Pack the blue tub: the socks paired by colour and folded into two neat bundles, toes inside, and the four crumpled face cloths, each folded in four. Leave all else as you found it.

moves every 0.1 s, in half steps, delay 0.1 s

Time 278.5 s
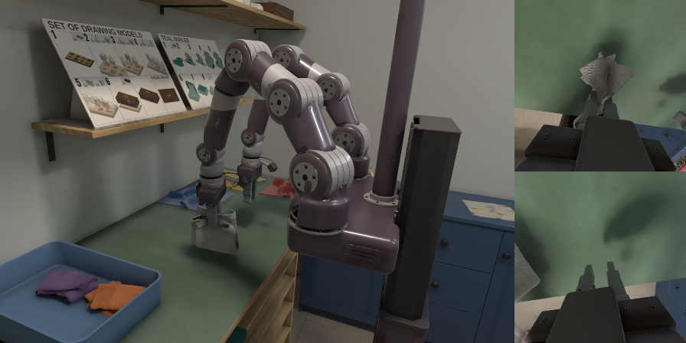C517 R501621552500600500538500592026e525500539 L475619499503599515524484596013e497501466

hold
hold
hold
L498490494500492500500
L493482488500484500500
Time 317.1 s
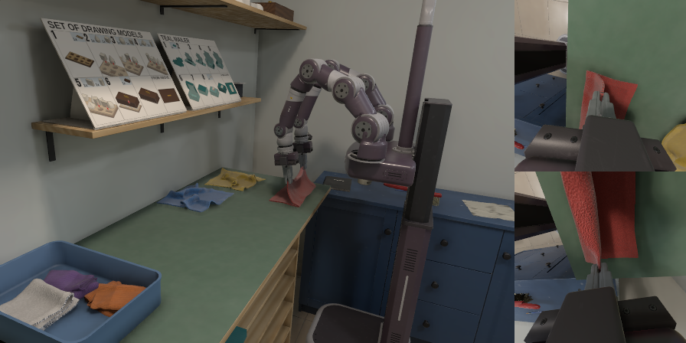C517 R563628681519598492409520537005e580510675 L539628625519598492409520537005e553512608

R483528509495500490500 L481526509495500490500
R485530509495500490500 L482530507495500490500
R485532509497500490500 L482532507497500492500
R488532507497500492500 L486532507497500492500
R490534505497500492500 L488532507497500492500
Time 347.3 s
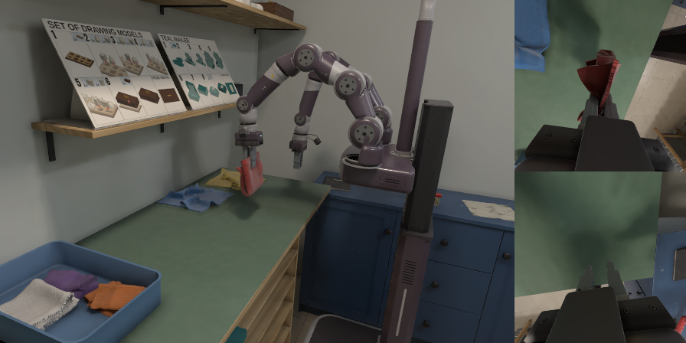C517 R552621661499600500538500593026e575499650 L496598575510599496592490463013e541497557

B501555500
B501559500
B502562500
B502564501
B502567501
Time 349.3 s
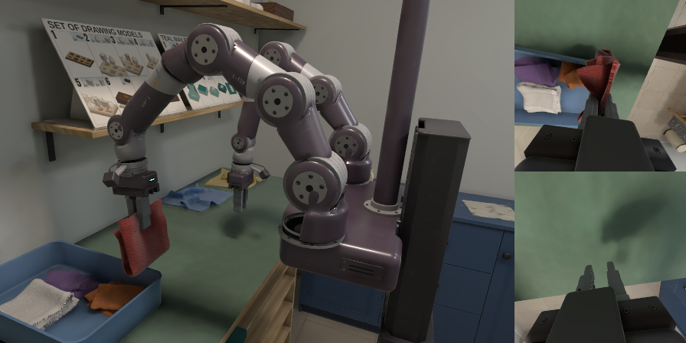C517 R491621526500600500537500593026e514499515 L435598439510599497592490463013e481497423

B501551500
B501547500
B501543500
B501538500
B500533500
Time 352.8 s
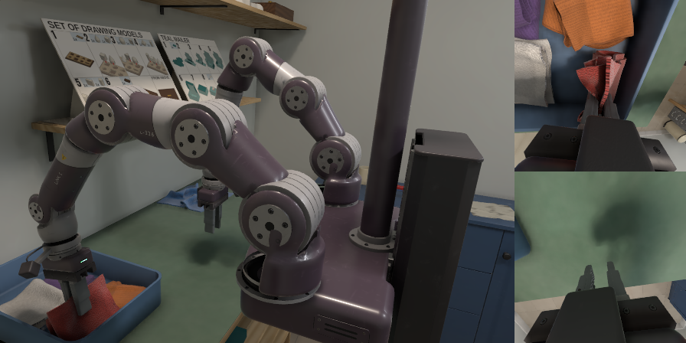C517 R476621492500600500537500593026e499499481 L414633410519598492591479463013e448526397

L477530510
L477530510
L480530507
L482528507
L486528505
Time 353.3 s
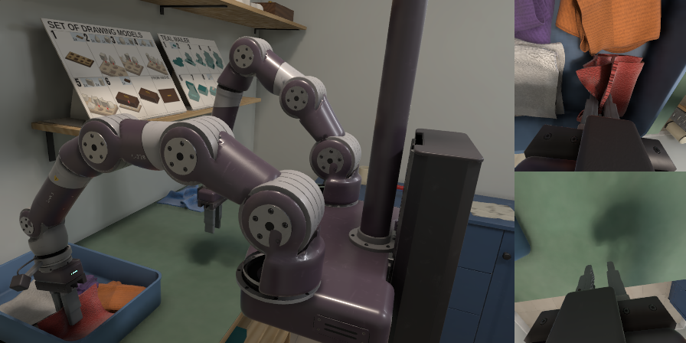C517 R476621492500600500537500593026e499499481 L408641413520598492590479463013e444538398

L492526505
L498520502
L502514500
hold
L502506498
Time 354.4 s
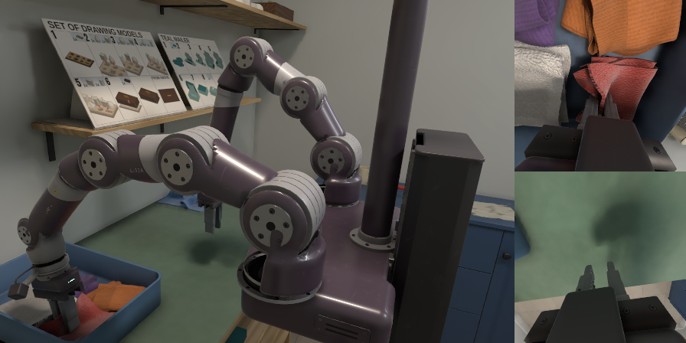C517 R476621492500600500537500593026e499499481 L406646414520598492591479463039e443543399

L498488502
L498486502500500502500
L496488502502500504500
L488492505505500508500
L480496507505500512500
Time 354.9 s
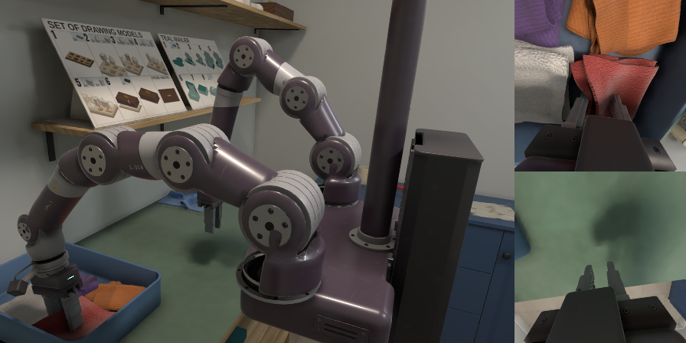C517 R476621492500600500537500593026e499499481 L405643414517598493591482463042e443541399

L475496510505500514500
L469496512507500516500
L463494515507500520500
L463494515507500520500
L473488512507500518500
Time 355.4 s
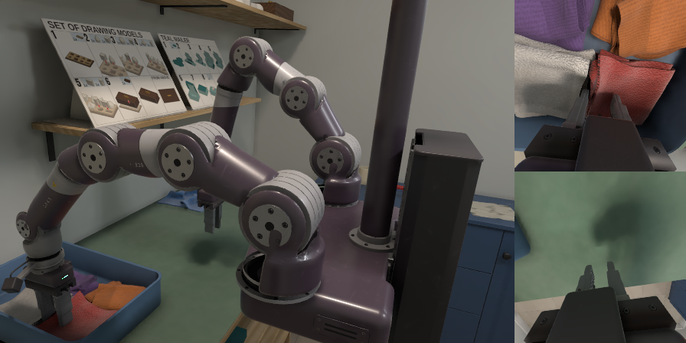C517 R476621492500600500537500593026e499499481 L396643418502600499593498462042e444540399

L484478507507500516500
L494460504505500512500
L502444504503500508500
L509440507502500506500
L517442511502500504500
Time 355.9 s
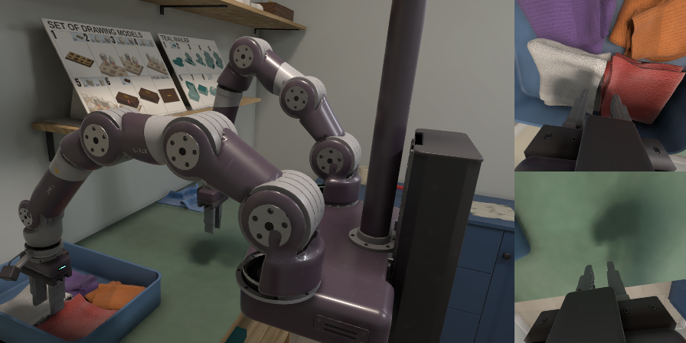C517 R476621492500600500537500593026e499499481 L393633420491600504592510462042e447529398

L527444514
L537448515500500500500
L537458513
L531468512500500500500
L518484505
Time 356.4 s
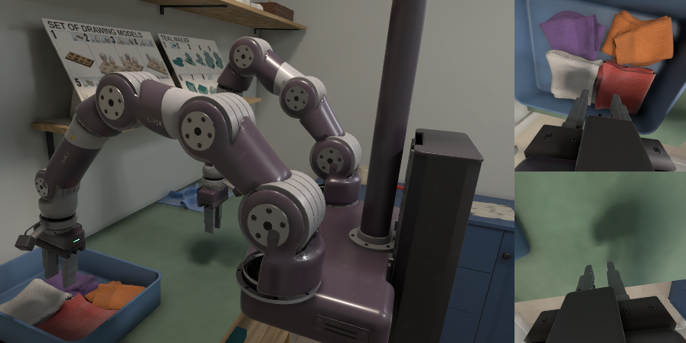C517 R476621492500600500537500593026e499499481 L400620424489599505592512463042e455516399

hold
hold
L500498500
hold
B500496500
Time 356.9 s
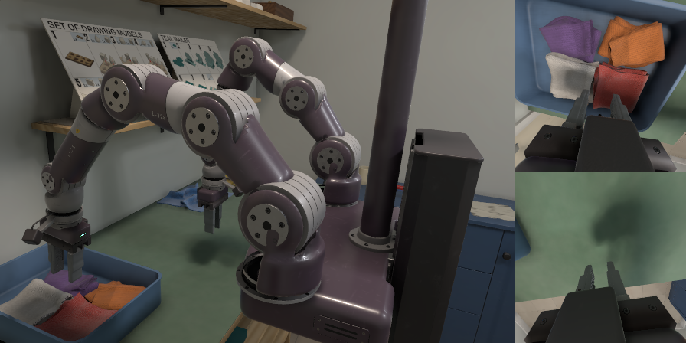C517 R475621492500600500537500593026e499499481 L401619424489599504592512463042e455515399

B500490500
B500483500
B500476500
B500469500
B500463500
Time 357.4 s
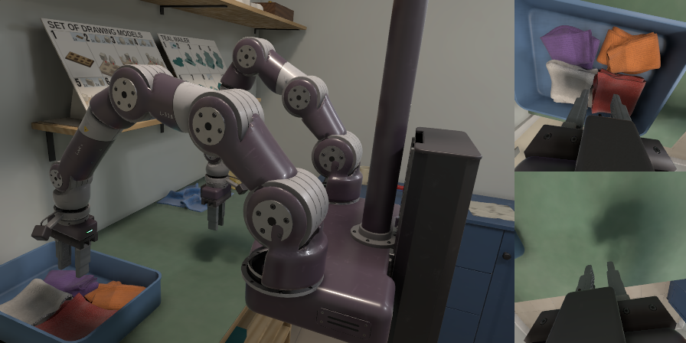C517 R479621499500600500537500593026e503499491 L405619432489599505592512463042e459515409

B500457501
B500451501
B501446500
B501442500
B500438500
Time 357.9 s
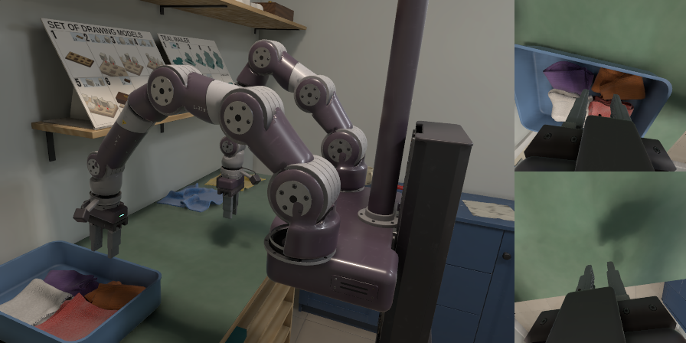C517 R489621524500600500537500593026e513499516 L415619456489599505592512463042e469515435

B500435500
B500433501
B500431501
B500429500
B501429500
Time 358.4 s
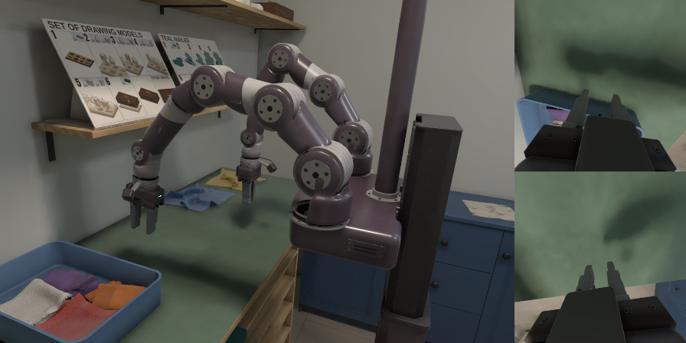C517 R503621558500600500537500593026e527499551 L429619490489599505592512463042e484515469

B501429501
B500430501
B500432500
B500434500
B500437500
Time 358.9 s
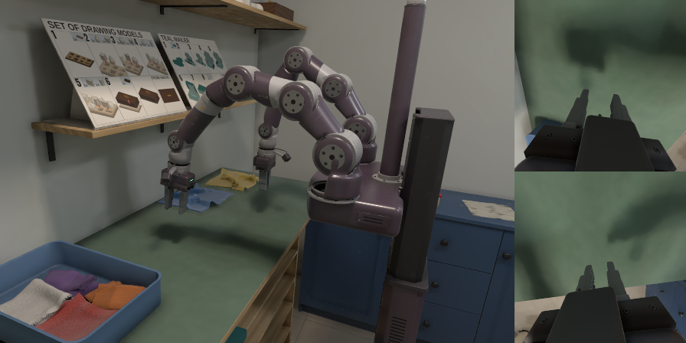C517 R517621594500600500536500593026e542499586 L443619526489599504592512463042e498515504

B500441501
B501446501
B501450500
B500455500
B500461500
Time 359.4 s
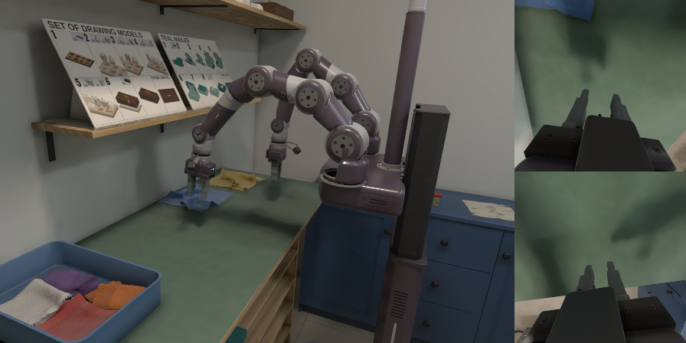C517 R528621622500600500536500593026e553499613 L455619554489599504592512463042e509515531

B500468500
B500475500
B500481500
B500488500
hold
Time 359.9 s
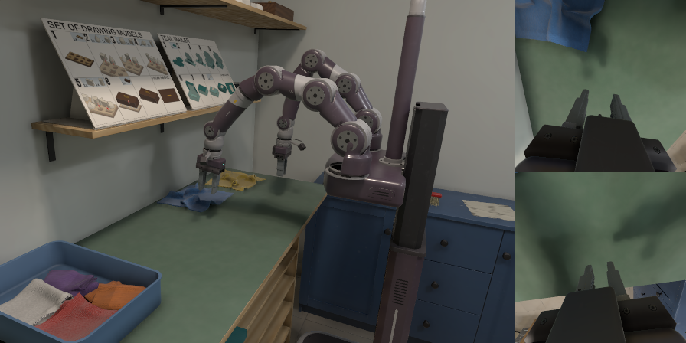C517 R534621636499600500536500593026e557499625 L460619568489599504592512463042e514515543

hold
hold
hold
hold
hold
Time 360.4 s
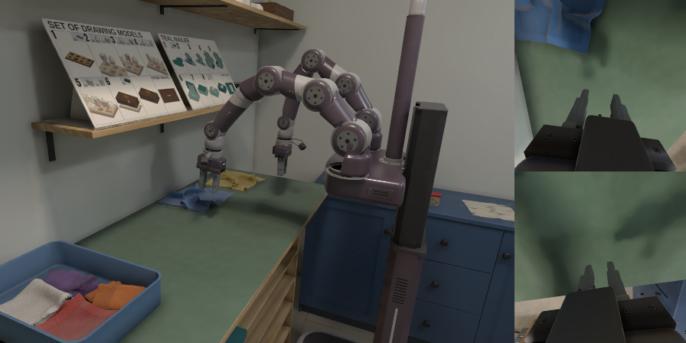C517 R534621636500600500536500593026e557499625 L460619568489599505592512463042e514515543

R494498500500492500508 L500502504500500500492
R484498501500484502500 L499506508
R474500502502476502500 L495510512
R468502502502470502500 L493514517500502500500
R464502503502466502500 L493514519
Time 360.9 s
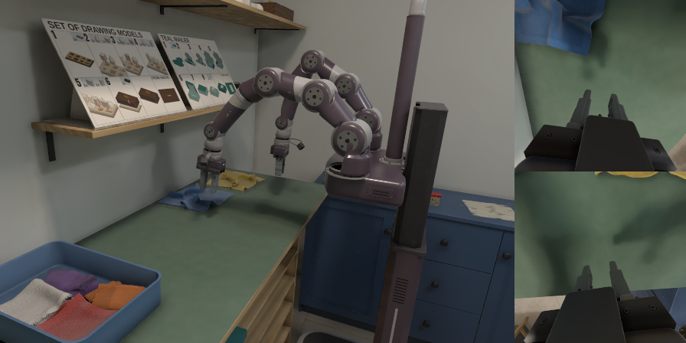C517 R530622636499600501523500597034e555500625 L459621570489599504592511463034e513519545

R462502503502466502500 L493514519
R462504503502466502500 L493514519502502502500
R464506503502466502500 L495514516
R462506503502466502500 L495514516
R460506503502466504500 L495514518
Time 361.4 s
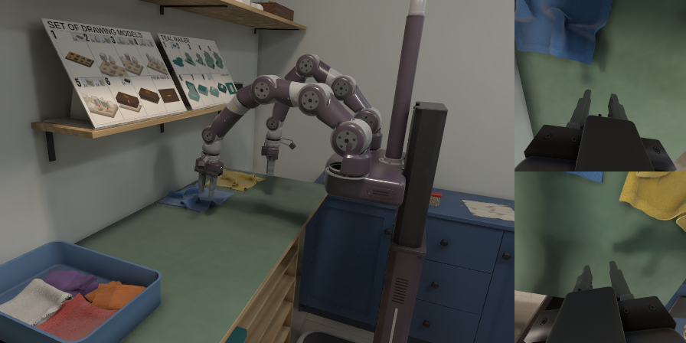C517 R519623637497600501490498599034e551505624 L457625576489599505592512462034e511524548

R462508503502466504500 L493514517502502500500
R462508503502466502500 L493512517
R460508503502468502500 L495514516
R460508503502468502500 L495514514500500500500
R460510501502466500500 L495510514
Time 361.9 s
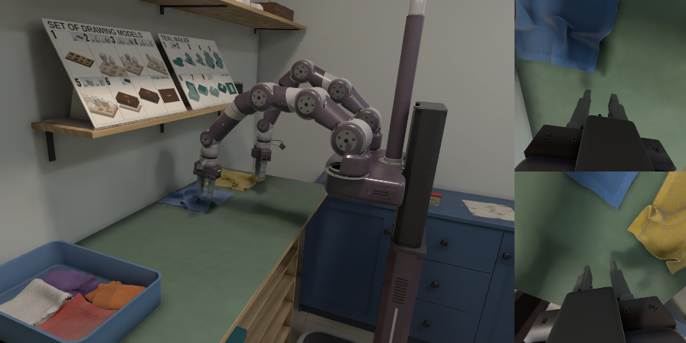C517 R508626638495600502459496591034e546511624 L455630581490599506591512461034e509531551

R458512501502466500500 L495510516500502500500
R458514503502466500500 L495512514
R458514503502466500500 L495512514
R458518501502466502500 L495512514500500500500
R456520503502466502500 L495514514
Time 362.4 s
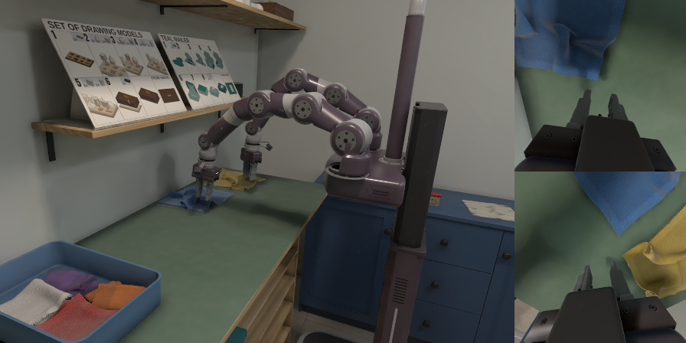C517 R495630639496600501431496573034e540521624 L453634585490599505591511460034e508537553

R456522503502468502500 L493516517500502500500
R458526503502468500500 L495520516500502498500
R456532503502466500500 L493524519500502498500
R458540503502468502500 L493530519
R464536505502474502500 L495528514500502500500
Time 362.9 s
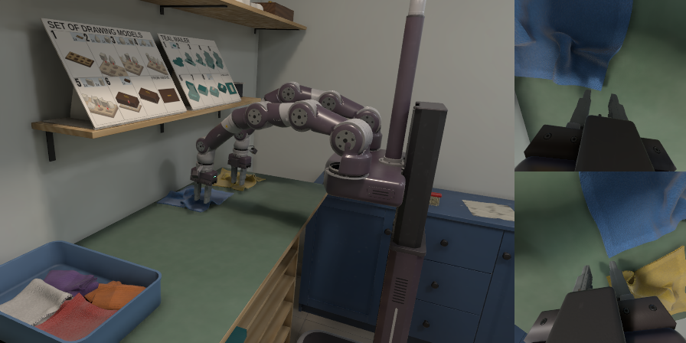C517 R483638640496600501412496547034e535537624 L451640590492600505591509459034e507549556

R476528504502482502500 L497520510500502500500
R488514501500490502500 L498510504
L502502500500500500500
hold
hold
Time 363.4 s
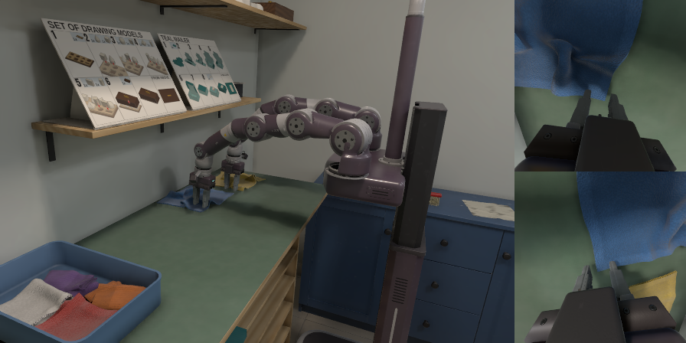C517 R478644641495600501407495536034e534544624 L450644592493600505590509458034e507556557

hold
hold
L504496498
R502498498
hold
hold
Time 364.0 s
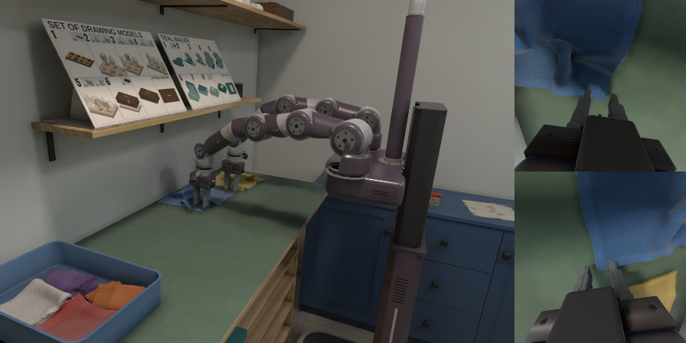C517 R478644641495600501407495536034e534544624 L450644592492600505590509458034e507555557

hold
R502502498 L504502498
R502508498 L504506498
R502512500 L504512498
R500516500 L504516498
R500518500 L504518500500500498500
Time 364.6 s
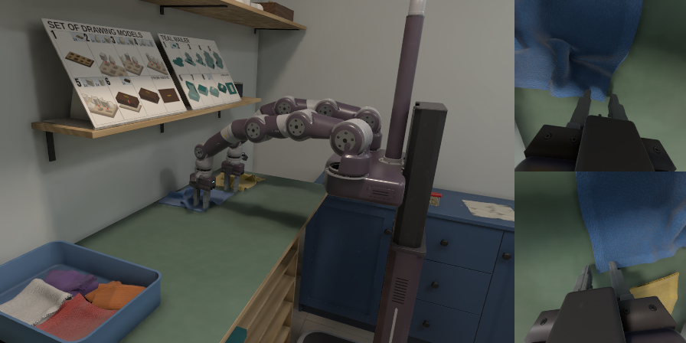C517 R478646641495600501407495536034e533547624 L450646592493600505590509458034e507558557

R500518498 L504516500
R500514498 L504512498
R500508500 L502506498
R502502500 L504502498
L504500498
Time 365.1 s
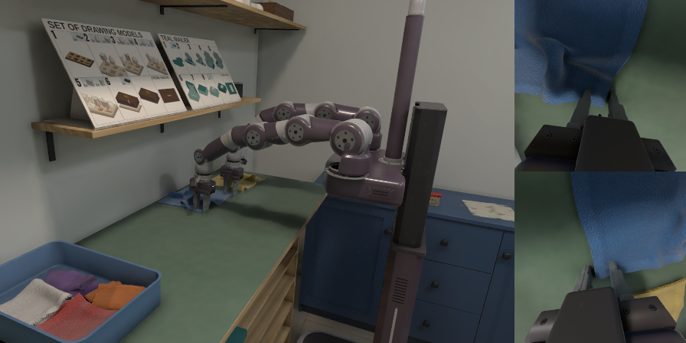C517 R477650641495600501407495536034e533551624 L450650592494600504590508458034e507563556

hold
hold
R502502500500500500492 L504500498498500500492
L506502498
R504502498500500498492
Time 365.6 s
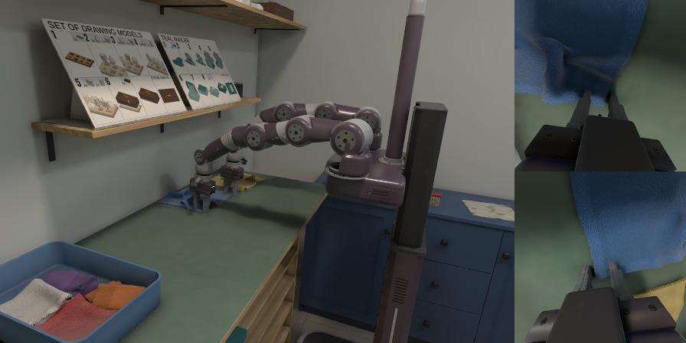C517 R477650641494600501407494536026e533551624 L450650592493600504590508458027e507563557

R506502498500500498492 L508502495500500498492
R506502498500500498492e498508500 Le498502500
R504502498500500498492e498510500 L508502495500500498492
R504502500500500498493e500510500
R502504500500500500494e498508500 L506502496498500498495
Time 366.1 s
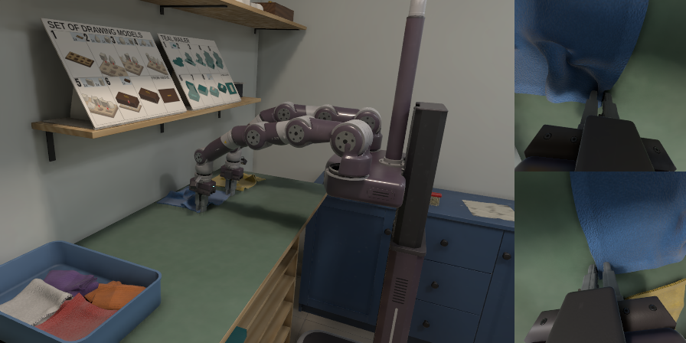C517 R477650641496600501407496536011e533552624 L450650592493600504590508458013e507562557

Re500510500
R506504500500500498497 L508504495498500498497
hold
R508504497
hold
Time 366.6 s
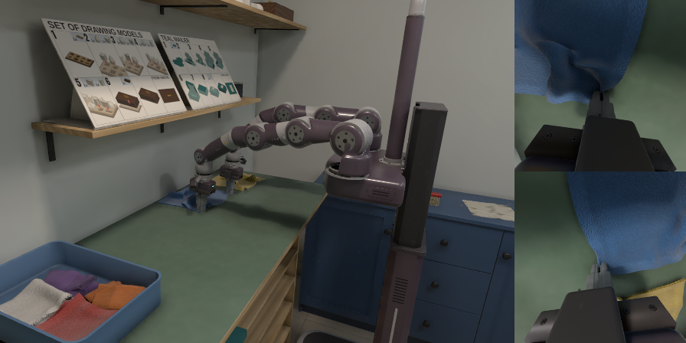C517 R476650641496600501407495536003e533552624 L450650592494600504590507458004e507563557

R506504498500500498497 L508502495500500500497
hold
hold
hold
R508496497500500502500 L508496497500498500500
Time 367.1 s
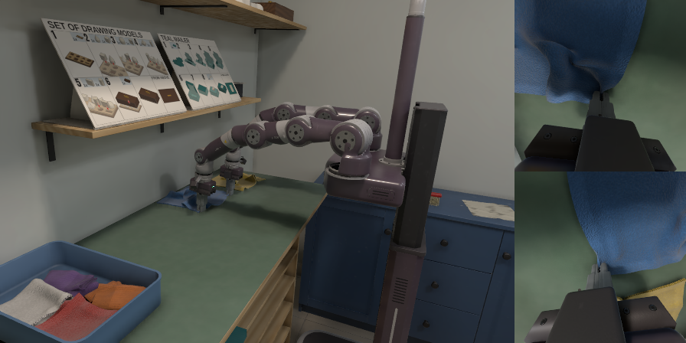C517 R477650641496600501407496536003e533552624 L450650592493600504590508458004e507562557

R510488497502500504500 L510486495500498502500
R512474495505502508500 L514474493500496506500
R512462495505502510500 L516464493503494508500
R516456493505502510500 L520458493503494508500
R518458493503502510500 L520458493503496508500
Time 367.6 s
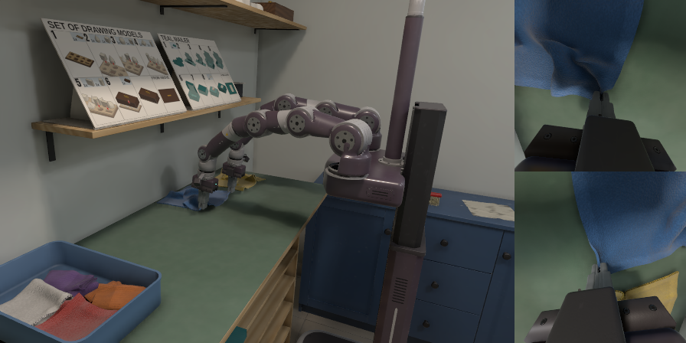C517 R479644640490599504408489537003e534538623 L453644591489599505591512461004e508546557

R518458493503500508500 L522458492502498506500
R520458495502500506500 L525458490502500506500
R524458492502500506500 L529456488502500506500
R526456492502500506500 L531456488502500506500
R526456492502500506500 L531456488502500506500
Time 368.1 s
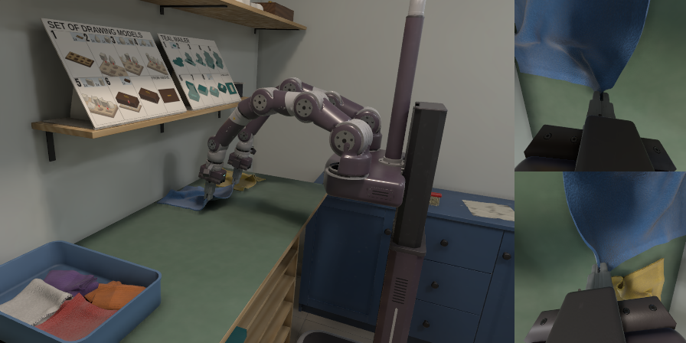C517 R484633639482598507409481537003e539522622 L459633589482598507591519463004e514528555

R526456494502500506500 L531456490502500504500
R526454494 L529454490500500502500
R526454496 L527454490
R526454496 L527454490
R526454496 L528454492
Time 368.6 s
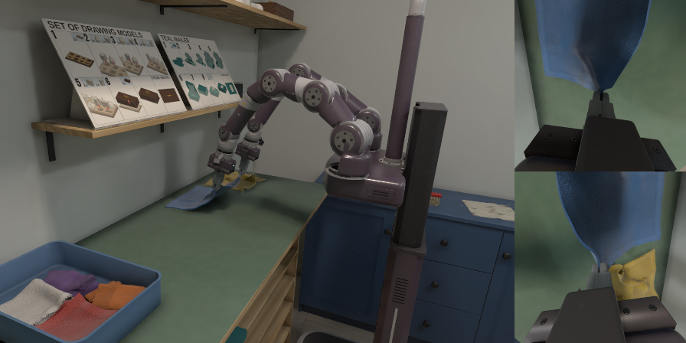C517 R491621637479597508410477537003e545509620 L467621586479597508590523463004e520514553

R526454496 L529454492
R528454498 L529454492
R528452498 L529452492
R528452498 L529452492
R528454496 L529454490
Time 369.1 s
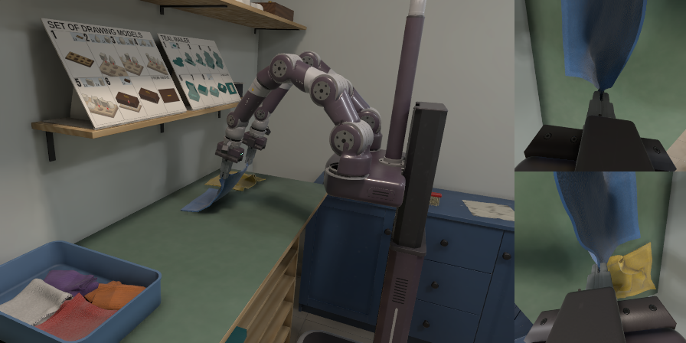C517 R498608637479597508410477537003e554498619 L475608584479597508590523463004e528502549

R528456496 L529456490
R528456498 L529456492
R530456498500500498500 L529454492
R530454496 L529454492
R530454496 L531456492500500498500
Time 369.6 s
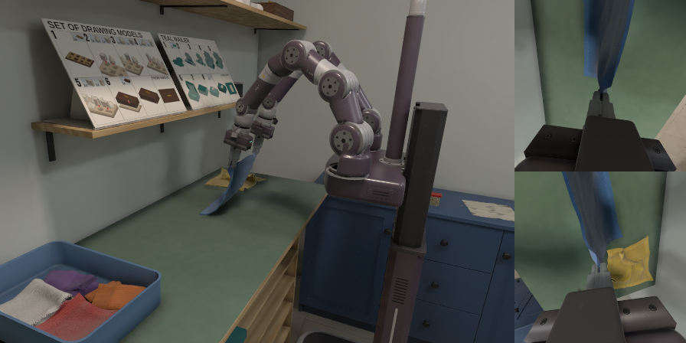C517 R505596636479598508410478537003e564489617 L482596582479597508590522463004e537493544

R530456496 L531456492
R532456498500500498500 L531456492
R532454498 L531456492
R530456498 L531458492
R526466498 L528466492
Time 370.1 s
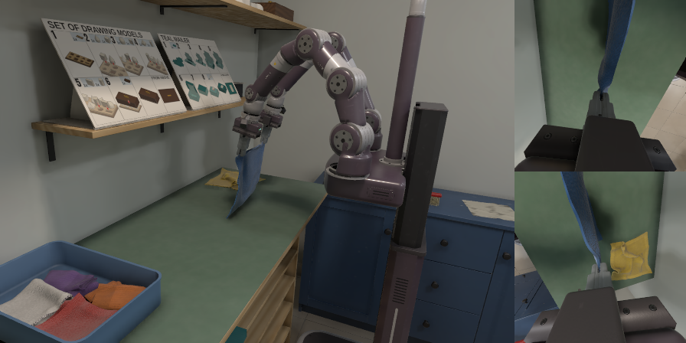C517 R513584635480598508410478537003e575481614 L491584580480598508590522463004e546485539

R520476499 L520476495500500498500
R510486499 L510488497
hold
hold
L500498498
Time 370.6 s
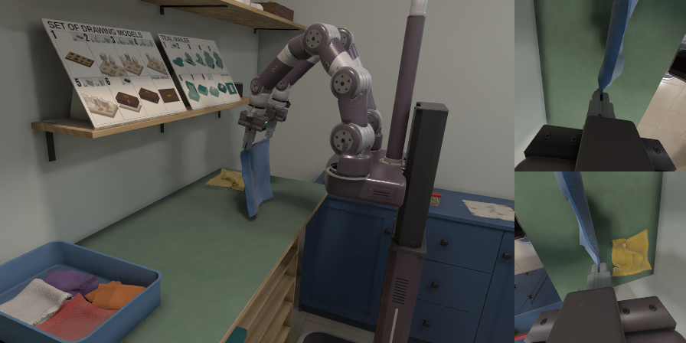C517 R517580635480598508409479537003e579480613 L494580579481598508591521463004e548484537

hold
hold
hold
hold
hold
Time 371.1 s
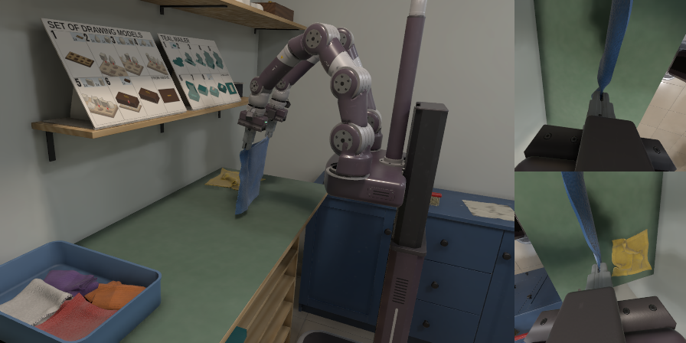C517 R517580635480598508409479537003e579480613 L494580579481598508591521463004e548484537

L502498498
hold
hold
hold
hold
